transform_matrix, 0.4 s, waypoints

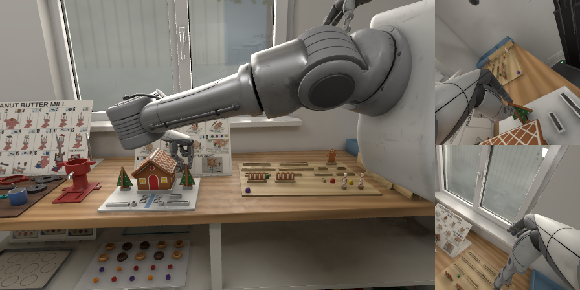R 539 -53 1395, 17 28 -94, 98 4 19, 104, tips 9 -10 133, 25 112 135, 7 113 135, -11 113 131. L 583 454 954, -1 -15 -99, 5 99 -15, 0, tips 16 -38 134, 19 -59 136, 7 -49 68, -11 -46 60. Base. Camera -309 477 1281, 95 -15 -27, -16 -99 -2
right matrix: -0.093 0.980 0.174 0.539 0.960 0.041 0.279 -0.053 0.266 0.193 -0.944 1.395; gripper: 0.104; thumb: 0.009 -0.010 0.133; index: 0.025 0.112 0.135; middle: 0.007 0.113 0.135; ring: -0.011 0.113 0.131
left matrix: -0.999 0.047 -0.011 0.583 0.049 0.987 -0.154 0.454 0.003 -0.154 -0.988 0.954; gripper: 0.000; thumb: 0.016 -0.038 0.134; index: 0.019 -0.059 0.136; middle: 0.007 -0.049 0.068; ring: -0.011 -0.046 0.060
base: 0.000 0.000 0.000

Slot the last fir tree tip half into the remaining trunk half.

right matrix: -0.093 0.980 0.175 0.539 0.959 0.041 0.279 -0.053 0.266 0.193 -0.944 1.395
left matrix: -0.999 0.047 -0.011 0.584 0.049 0.987 -0.154 0.455 0.004 -0.155 -0.988 0.963; gripper: 0.022; thumb: 0.014 -0.024 0.134; index: 0.017 -0.076 0.135; middle: 0.007 -0.047 0.076; ring: -0.011 -0.045 0.066
